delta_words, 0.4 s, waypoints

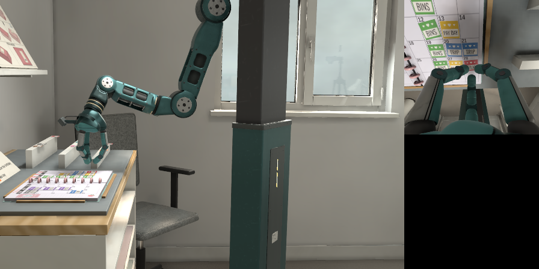R -356 280 1575, -1 100 0, 47 0 88, 14, tips 0 -15 152, 13 8 152, -13 7 153. Base. Camera 1205, 0 12 99, 100 -2 0

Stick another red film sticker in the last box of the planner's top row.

R right 1 up 10 tipaway 0 close 1t500500500i499500500m500500499 B500500500
